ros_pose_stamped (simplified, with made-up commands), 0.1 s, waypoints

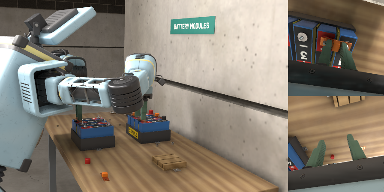R 368 -388 196, -1 0 -100, -30 -95 0, 48. L 322 -2 119, 0 0 -100, 32 95 0, 20. Base. Camera -476 -1334 495, 66 73 -17, 74 -67 3
right_pose: {position: {x: 0.3677, y: -0.3881, z: 0.1964}, orientation: {x: 0.989, y: -0.150, z: -0.004, w: 0.002}}
right_gripper: {position: 0.0478}
left_pose: {position: {x: 0.3221, y: -0.0018, z: 0.1194}, orientation: {x: 0.160, y: 0.987, z: 0.000, w: 0.001}}
left_gripper: {position: 0.0198}
base: {forward: 0.0000, left: 0.0000, turn_left: 0.000}

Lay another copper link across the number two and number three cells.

right_pose: {position: {x: 0.3671, y: -0.3873, z: 0.1964}, orientation: {x: 0.989, y: -0.149, z: -0.003, w: -0.003}}
right_gripper: {position: 0.0472}
left_pose: {position: {x: 0.3220, y: -0.0019, z: 0.1329}, orientation: {x: 0.160, y: 0.987, z: 0.005, w: -0.001}}
base: {forward: 0.0000, left: -0.0001, turn_left: 0.000}
